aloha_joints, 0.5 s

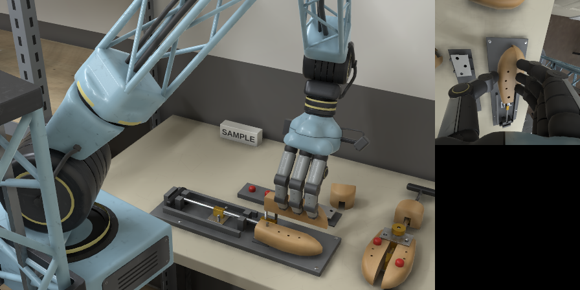R joints 56 37 49 122 -40 57 -169, 494 -169 98, -29 -6 -96, -94 -15 30, 33, tips 0 -30 175, 30 26 178, 0 27 178, -30 27 177. Torso joints 470. Camera -390 -672 795, 67 55 -49, 63 -78 -1
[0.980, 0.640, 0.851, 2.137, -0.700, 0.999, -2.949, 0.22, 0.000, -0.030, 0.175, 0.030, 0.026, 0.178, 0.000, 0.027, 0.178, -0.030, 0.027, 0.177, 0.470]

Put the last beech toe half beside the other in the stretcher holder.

[1.024, 0.689, 0.913, 2.140, -0.762, 1.023, -2.893, 0.12, 0.000, -0.015, 0.171, 0.030, 0.018, 0.176, 0.000, 0.020, 0.176, -0.030, 0.021, 0.176, 0.470]
